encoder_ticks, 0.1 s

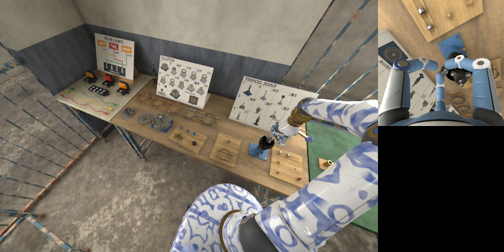R joints 33 38 32 97 -28 50 -113, 552 -95 949, 5 -3 -100, -54 84 -5, 17, tips 0 -15 131, 16 7 132, -16 7 132. Torso joints 568. Base. Camera 7 182 1583, 54 25 -81, 42 -91 0
2426,2484,2410,3149,1735,2613,768,17,0,-15,131,16,7,132,-16,7,132,568,0,0,2048

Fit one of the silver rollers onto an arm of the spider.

2419,2495,2412,3138,1737,2628,763,3,0,-15,131,11,6,129,-10,6,130,568,0,0,2048
